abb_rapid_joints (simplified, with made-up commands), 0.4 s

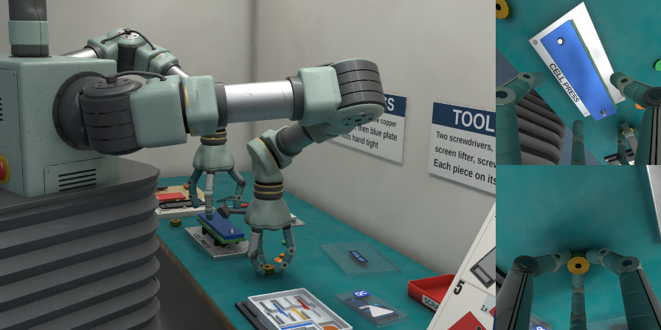R joints 101 44 -128 123 -120 71 -125, 397 -223 816, 0 0 -100, 100 9 0, 25, tips 0 -20 146, 17 10 146, -18 10 147. L joints 104 8 -115 100 -102 77 41, 451 -17 891, 2 0 -100, 91 -42 2, 93, tips 0 55 147, 48 -27 147, -47 -28 147. Torso joints 335. Base. Camera -510 -985 1290, 73 65 -22, 67 -74 1
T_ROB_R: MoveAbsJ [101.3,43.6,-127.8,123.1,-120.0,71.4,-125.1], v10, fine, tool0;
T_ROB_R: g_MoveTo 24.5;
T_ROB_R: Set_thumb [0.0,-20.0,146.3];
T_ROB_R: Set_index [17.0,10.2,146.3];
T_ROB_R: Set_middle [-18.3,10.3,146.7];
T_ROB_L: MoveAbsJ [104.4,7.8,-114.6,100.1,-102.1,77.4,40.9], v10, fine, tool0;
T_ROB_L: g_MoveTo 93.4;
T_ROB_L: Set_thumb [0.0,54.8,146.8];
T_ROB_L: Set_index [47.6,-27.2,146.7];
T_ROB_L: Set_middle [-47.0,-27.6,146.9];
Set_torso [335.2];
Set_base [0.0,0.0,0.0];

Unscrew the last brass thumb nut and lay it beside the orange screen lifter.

T_ROB_R: MoveAbsJ [101.0,43.5,-127.9,122.9,-120.3,71.2,-125.0], v10, fine, tool0;
T_ROB_R: g_MoveTo 34.4;
T_ROB_R: Set_thumb [0.0,-25.5,146.5];
T_ROB_R: Set_index [22.2,13.5,146.5];
T_ROB_R: Set_middle [-23.0,12.6,146.8];
T_ROB_L: MoveAbsJ [104.0,7.4,-114.4,99.2,-101.3,77.6,40.1], v10, fine, tool0;
T_ROB_L: g_MoveTo 94.0;
T_ROB_L: Set_thumb [0.0,55.0,146.8];
T_ROB_L: Set_index [48.0,-27.3,146.7];
T_ROB_L: Set_middle [-47.3,-27.8,146.9];
Set_base [0.2,0.1,0.0];
